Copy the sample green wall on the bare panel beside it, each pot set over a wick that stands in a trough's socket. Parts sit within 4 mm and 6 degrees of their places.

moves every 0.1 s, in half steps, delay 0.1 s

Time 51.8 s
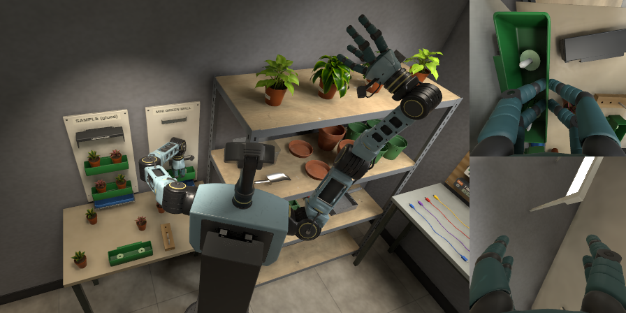C541 R582564445431468564477425438112t519434631i519566631m481566631r481434631e613653434 L455814561501600495539495408000t519506630i519494631m481493630r481505631e437736492

L498520500t500475484i500540464
L498524498
L501526496504500501500
L503524495507500504500
L504520493511500504500
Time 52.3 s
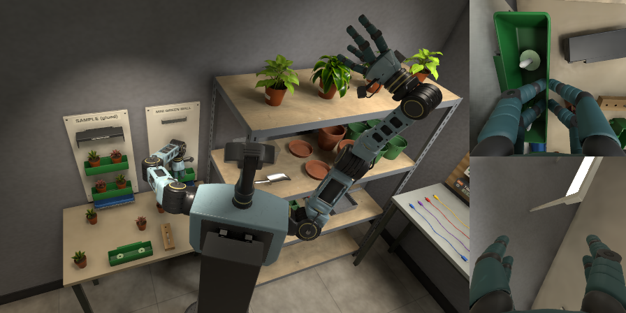C541 R582564445431467564477425438112t519434631i519566631m481566631r481434631e612653434 L455818562501600496539496408000t519506630i519494631m481493630r481505631e439738493

L502514492513500505500
L501508494
hold
hold
hold
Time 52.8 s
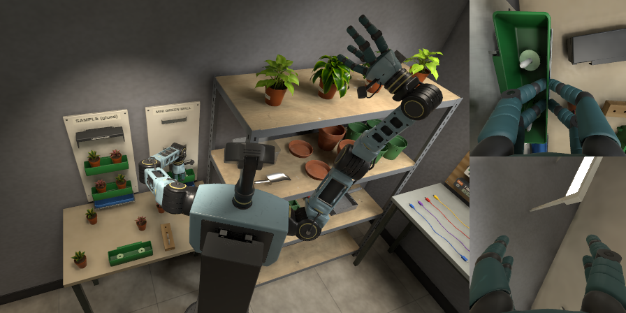C541 R582564445431467564477425438112t519434631i519566631m481566631r481434631e613653434 L455820561499600502539503408000t519506630i519494631m481493630r481505631e436739491

hold
hold
Lt500481489i500533475m500532477r500468477
L501500496t500493497i500513494m500512494r500488494
Lt500501500i500499500m500499500r500501500
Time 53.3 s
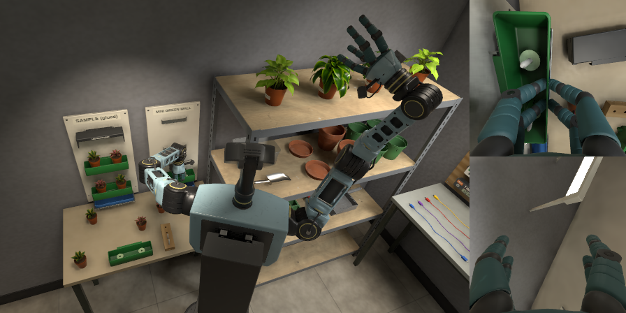C541 R582564445431467564477425438112t519434631i519566631m481566631r481434631e613653434 L455820561499600502539503408000t519506630i519494631m481493631r481505631e436739490

Lt500503500i500497500m500497500r500503500
Lt500505500i500496500m500496500r500505500
Lt500509501i500492500m500493500r500510500
L500498498t500506501m500493500r500508500
Lm500496500r500505500
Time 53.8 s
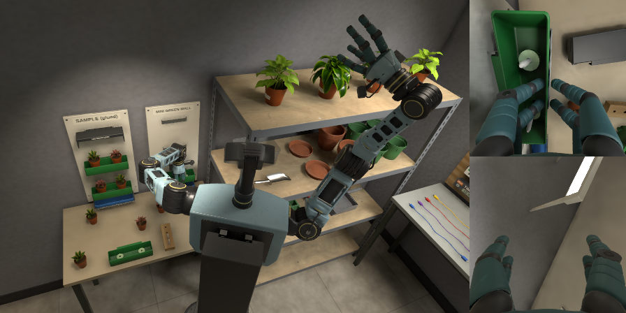C541 R582564445431467564477425438112t519434631i519566631m481566631r481434631e613653434 L455821561499600502539502408011t519514631i519487631m481486631r481513631e436739490

Lt500501500i500499500
hold
hold
L498498498
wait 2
L501478496
L501462496t500506500i500494500m500494500r500506500
L495452493t500518500i500482500m500482500r500518500
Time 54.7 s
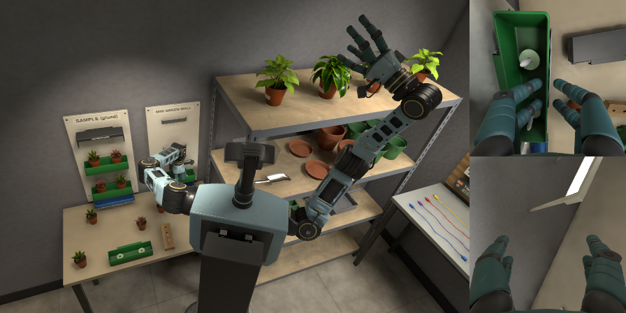C541 R582564445431467564477425438112t519434631i519566631m481566631r481434631e613653434 L455819561499600502539502408016t519516631i519484631m481484631r481516631e436739490

L488454487500498502500t500518500i500482500m500482500r500518500
L466454467500494502500
L444452446497490504500
L422452423497486504500
L411456407497482504500m500499500
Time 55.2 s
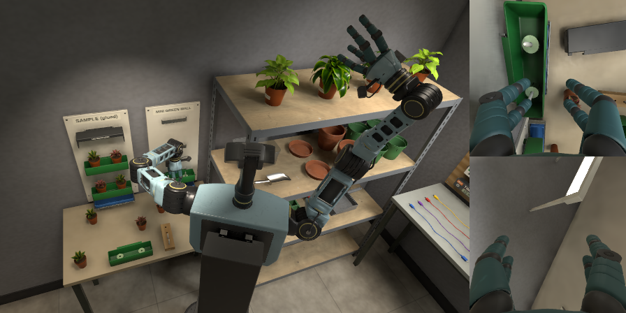C541 R583564445431467564477425438112t519434631i519566631m481566631r481434631e613653434 L450810556497600502542503409052t519535631i519466631m481465631r481534631e428734486

L407466396497480505500
L408476390495478505500
L409488386493478505500
L411498384493476505500
L413508383493474505500
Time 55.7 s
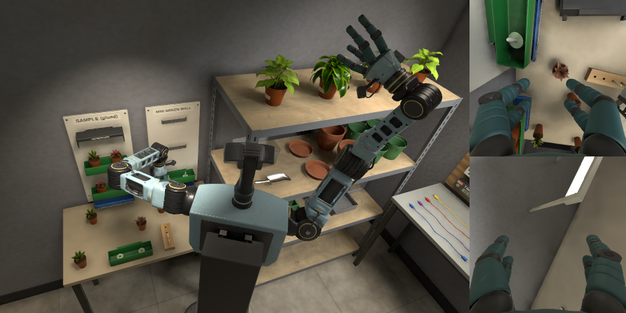C541 R582564445431467564477425438112t519434631i519566631m481566631r481434631e613653434 L432805536494600500554503416053t519535631i519465631m481465631r481535631e413727469

L414514381493474507500
L416520381493472507500
L416522381493472507500
L418526381493472505500
L418526381493472505500
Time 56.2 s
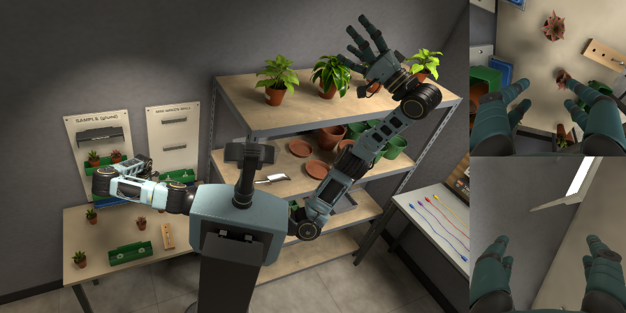C541 R582564445431467564477425438112t519434631i519566631m481566631r481434631e613653434 L415808513491599494568502427053t519535631i519465631m481465631r481535631e405718452

L417526383493472505500
L415524383493472505500e496466440
L415524383493472505500e499472447
L415522385493472505500
L413522385493474505500
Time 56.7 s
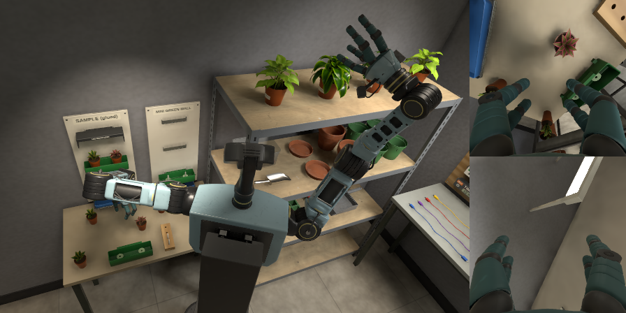C541 R582564445431467564477425438112t519434631i519566631m481566631r481434631e613653434 L399814490490599488581501441053t519535631i519465631m481465631r481535631e404711439

L413520385491474504500
L411516386491476504500
L411514386493476505500
L408512388493476503500e504490472
L408510388493478503500
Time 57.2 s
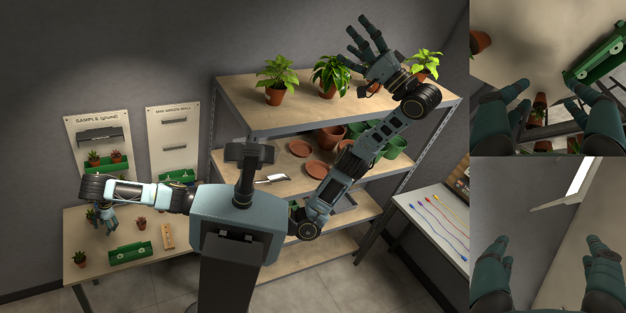C541 R582564445431467564477425438112t519434631i519566631m481566631r481434631e613653434 L383817470490598482589500454053t519535631i519465631m481465631r481535631e405706432

L408510388493480503500
L410508390495482503500
L421506407495484503500
L437502426
L460500453
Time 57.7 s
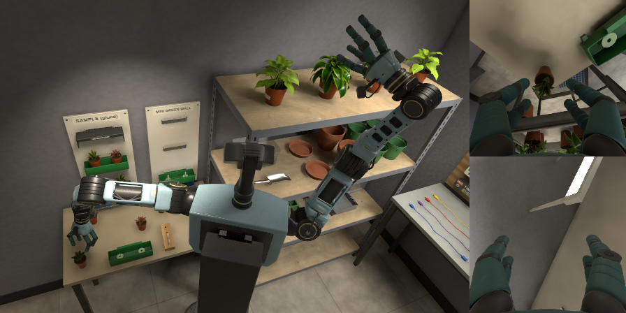C541 R582564445431468564477425438112t519434631i519566631m481566631r481434631e613653434 L364820447492597477595500468053t519535631i519465631m481465631r481535631e405706429

hold
L494498491500498502500
hold
hold
hold
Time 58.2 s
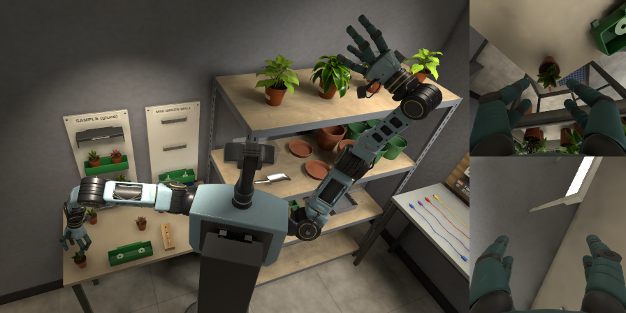C541 R582564445431467564477425438112t519434631i519566631m481566631r481434631e613653434 L360820443492597476595500470053t519535631i519465631m481465631r481535631e405707429

hold
hold
L502500500
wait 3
L504524499
L505552495
L506582493
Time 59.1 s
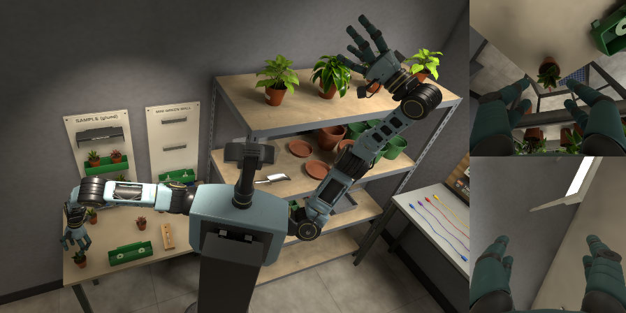C541 R582564445431467564477425438112t519434631i519566631m481566631r481434631e613653434 L361821443492597476595500470053t519535631i519465631m481465631r481535631e405708429

L506596493t500495500i500505500m500505500r500495500
L503592496
L500578498t500495500i500505500m500505500r500495500
L502552500t500495500i500506499m500505500r500495500
L498526500t500501500i500506500m500505500r500495500
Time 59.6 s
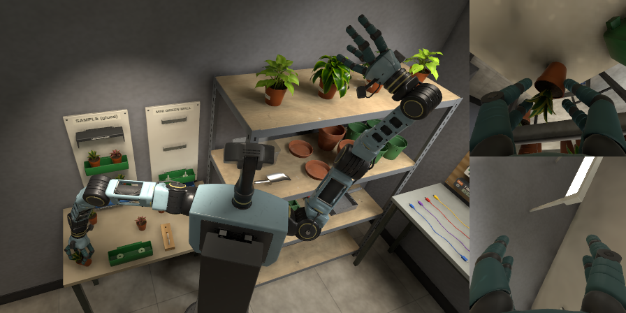C541 R582564445431468564477425438112t519434631i519566631m481566631r481434631e613653434 L362838442493597476595499470045t519530631i519469632m481469631r481531631e404720442

Li500505500m500501500r500495500
Li500499500r500495500
Li500502499m500502500r500499500
Lt500494500i500509498m500510499r500494499
L502508500t500489499i500516496m500518498r500488497
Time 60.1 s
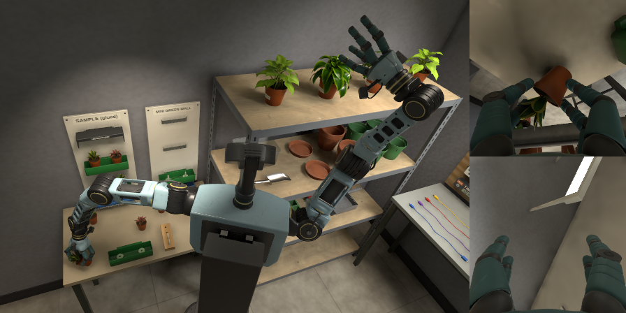C541 R583564445431467564477425438112t519434631i519566631m481566631r481434631e613653435 L361840442492597476595500470046t519534631i519472631m481464631r481526631e405722446

Lt500487498i500518495m500520497r500484495
hold
hold
L504506501i500515496m500518497r500486496
L508502502502500502500
L514500501504500503500t500489498i500514496m500517497r500487496
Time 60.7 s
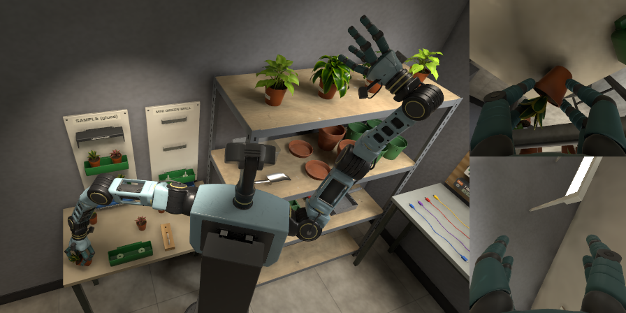C541 R583564445431467564477425438112t519434631i519566631m481566631r481434631e613653435 L361840442492597476595500470043t519533630i519474631m481466631r481525631e405722446

Re500500498 L520496504507500504500t500490499e496478481
L528496504510500502500m500516498r500488497
L529494506512500502500i500513497
L531496506512500502500
L531496508512500502500
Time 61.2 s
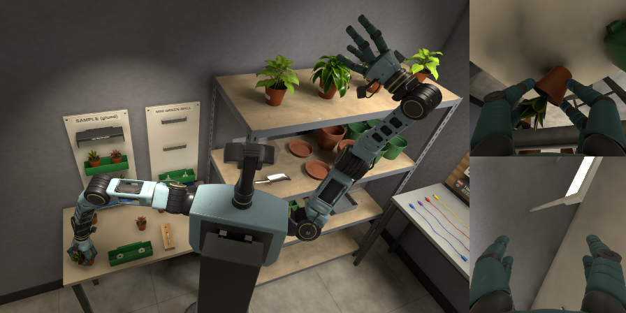C541 R582564445431467564477425438112t519434631i519566631m481566631r481434631e613653434 L364840442491597479595503470043t519533631i519474631m481466631r481526631e404719442

L529498506512500502500
L527500507512500502500
L524502505
L520502504508500502500
hold
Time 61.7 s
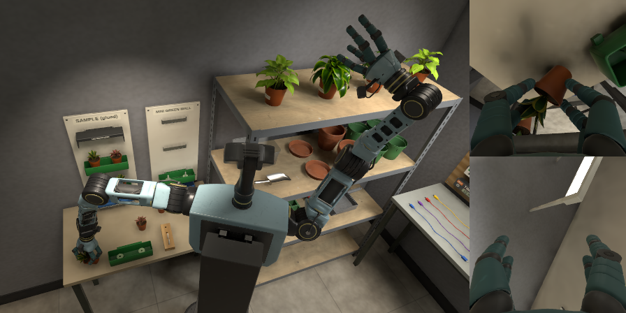C541 R582564445431467564477425438112t519434631i519566631m481566631r481434631e613653434 L369839444489598487595507470042t519533631i519474631m481466631r481526631e404715440

hold
hold
hold
L502496502498500502500t500489498i500514496m500516497r500486495
L501490506497498504500t500488498i500516496m500518497r500484495
